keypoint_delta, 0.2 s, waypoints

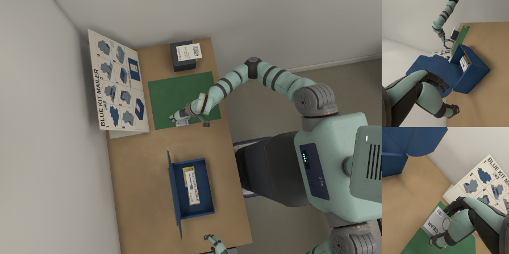R -24 1130 215, 0 100 0, -99 0 -17, 54, tips 13 5 105, 18 71 106, 3 72 105. L 97 1065 -303, -49 87 7, 39 29 -87, 40, tips 13 -13 105, 18 -65 105, 3 -66 105. Base. Camera 1209, 2 99 16, 100 -2 0

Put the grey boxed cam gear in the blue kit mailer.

R512481456485499497515499502t500511500i500492500m500496499 L500500500498499503501501495t500500500i500500500m500501500 B500500500
